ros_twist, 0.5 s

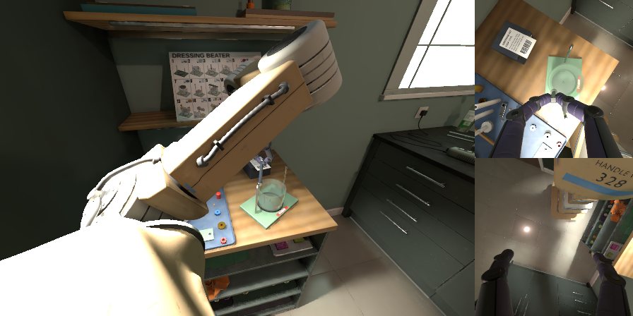R 256 -203 426, 0 0 -100, 0 100 0, 126, tips 0 -74 146, 0 74 147. L 407 507 226, 31 12 -94, 34 -94 0, 3, tips 0 9 145, 0 -10 146. Base. Head 61 31. Camera 62 79 569, 42 75 -52, 87 -49 0

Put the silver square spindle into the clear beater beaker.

right_twist: {linear: {x: 0.000, y: 0.001, z: 0.000}, angular: {x: 0.00, y: 0.00, z: 0.00}}
right_gripper: {position: 0.126}
right_thumb: {thumb_x: 0.000, thumb_y: 0.000, thumb_z: 0.000}
right_index: {index_x: 0.000, index_y: 0.000, index_z: 0.000}
left_twist: {linear: {x: 0.044, y: -0.020, z: -0.116}, angular: {x: 0.00, y: 0.01, z: -0.21}}
left_gripper: {position: 0.000}
left_thumb: {thumb_x: 0.000, thumb_y: 0.000, thumb_z: 0.000}
left_index: {index_x: 0.000, index_y: 0.000, index_z: 0.000}
cmd_vel: {linear: {x: 0.000, y: 0.000}, angular: {z: 0.000}}
head: {pan: 0.00, tilt: 0.00}
